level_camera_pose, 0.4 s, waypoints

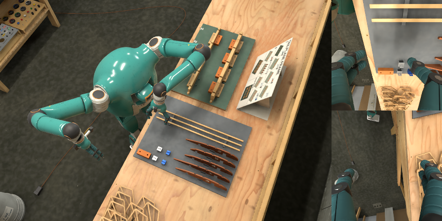R -470 1445 528, 5 100 -1, 84 -5 -55, 126, tips 0 -75 146, 12 74 147, -12 74 147. L -135 1548 738, -13 97 -22, 88 1 -47, 83, tips 0 51 146, 12 -49 147, -12 -49 147. Base. Camera 1681, -5 89 45, 100 6 0
R382861382505600499584495445126t500500500i500500500m500500500 L466887435487597478588501453083t500500500i500500500m500500500 B500500500

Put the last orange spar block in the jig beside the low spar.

L463888431488596476590500456083
